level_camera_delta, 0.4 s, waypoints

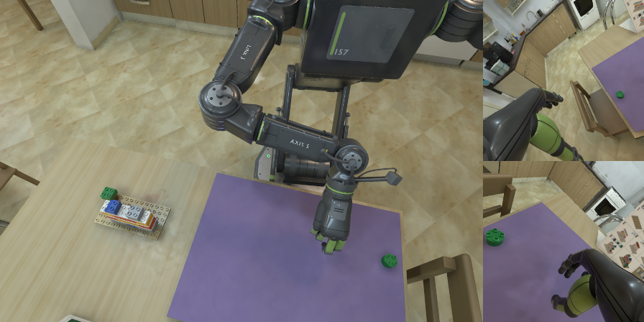R 212 673 208, -2 100 1, -19 0 -98, 39, tips 15 20 124, 24 74 125, 6 74 125, -10 40 66, -21 39 59. L 548 433 240, 0 100 0, 11 0 99, 96, tips 15 12 123, 21 -106 124, 4 -106 125, -13 -107 122, -28 -104 102. Base. Camera 738, -1 85 53, 100 1 0

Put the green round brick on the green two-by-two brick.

R655507454500498500499t500500500i500500500m500500500r500500500l500500500 L500500500
